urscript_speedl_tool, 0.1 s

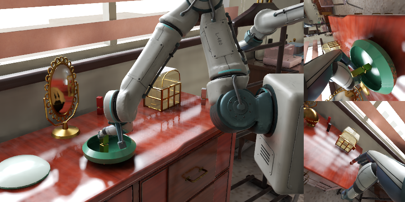R 300 333 1222, 1 100 -1, -68 1 73, 93, tips 15 -10 122, 21 103 119, 4 105 123, -13 105 119, -28 101 98. L -133 448 931, -69 58 43, -65 -25 -72, 3, tips 16 -27 122, 16 -57 121, 7 -33 70, -8 -29 64, -17 -31 56. Camera 508, 0 34 94, 100 -1 0

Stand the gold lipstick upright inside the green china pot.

speedl(in_tool([0.000, 0.000, 0.000, 0.00, 0.00, 0.00]), a=5) # right
rq_move(0) # right
set_thumb([0.000, 0.000, 0.000]) # right
set_index([0.000, 0.000, 0.000]) # right
set_middle([0.000, 0.000, 0.000]) # right
set_ring([0.000, 0.000, 0.000]) # right
set_little([0.000, 0.000, 0.000]) # right
speedl(in_tool([0.000, -0.003, -0.004, 0.00, 0.00, 0.00]), a=5) # left
rq_move(253) # left
set_thumb([0.000, 0.057, 0.019]) # left
set_index([-0.005, -0.047, 0.016]) # left
set_middle([0.000, 0.000, 0.000]) # left
set_ring([0.000, 0.000, 0.000]) # left
set_little([0.000, 0.000, 0.000]) # left
